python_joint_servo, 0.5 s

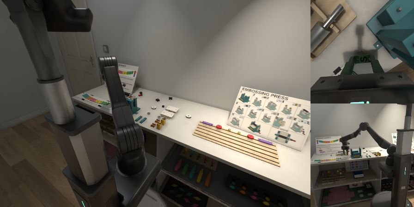R joints -57 58 53 0 69 94, 473 519 49, 0 0 -100, -61 -79 0, 45. Torso joints 401. Base. Camera -311 -365 654, 75 45 -49, 52 -85 1
arm.servo_j([-0.996, 1.018, 0.919, 0.004, 1.203, 1.647])
arm.gripper.move(0.045)
torso.move(0.401)
base.move(0.000, 0.000, 0.000)

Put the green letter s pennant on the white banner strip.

arm.servo_j([-1.024, 1.035, 0.884, -0.002, 1.220, 1.998])
arm.gripper.move(0.035)
